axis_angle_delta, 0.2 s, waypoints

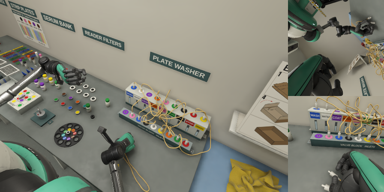R 400 -34 11, 15 46 -87, 95 -32 0, 7, tips 18 31 107, 18 62 108, 6 43 74, -10 40 66, -21 39 59. L 475 202 274, 64 -76 9, 76 65 -1, 6, tips 18 -32 107, 18 -62 108, 6 -43 74, -9 -40 66, -21 -39 60. Base. Camera 77 -306 754, 63 32 -70, 51 -86 7

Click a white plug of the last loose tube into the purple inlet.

right position: -1.8 -0.7 0.6; gripper: 0.6; thumb: 0.0 0.1 -0.1; index: 0.0 0.1 0.0; middle: 0.0 0.0 0.0; ring: 0.0 0.1 -0.1; little: 0.0 0.0 0.0
left position: 0.0 0.0 0.0; gripper: 0.7; thumb: 0.0 0.0 0.0; index: 0.0 0.0 0.0; middle: 0.0 0.0 0.0; ring: 0.0 0.0 0.0; little: 0.0 0.0 0.0
base: 0.0 0.0 0.0
